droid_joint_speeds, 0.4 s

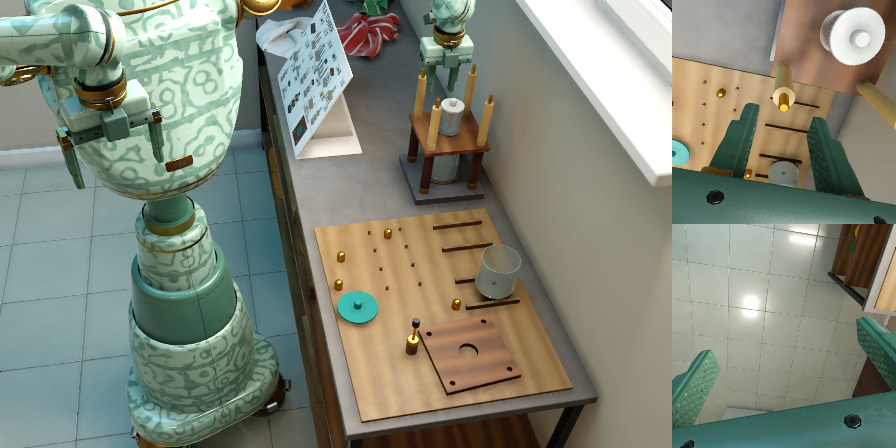R joints 131 35 -107 92 -98 119 -166, 429 -180 618, 1 0 -100, 0 100 0, 110. L joints 33 117 -67 100 128 -66 -21, 202 631 357, 0 0 -100, 37 93 0, 40. Torso joints 529. Base. Camera 1281 -358 1314, -59 39 -70, 53 85 3

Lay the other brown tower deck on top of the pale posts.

[0.00, 0.00, 0.00, 0.01, 0.00, 0.00, 0.00, 0.00, 0.00, 0.00, -0.01, 0.00, 0.00, 0.01, -0.01, 0.64, 0.000, 0.043, -0.018, 0.000]
